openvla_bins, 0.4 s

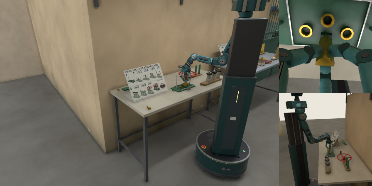R 470 -134 1958, 3 91 40, 99 -9 12, 13, tips 0 -15 151, 12 7 151, -13 8 151. Base. Camera 797, -3 -91 -41

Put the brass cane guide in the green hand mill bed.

128 128 128 128 128 128 34 128 125 128 132 130 128 124 130 129 128 128 128
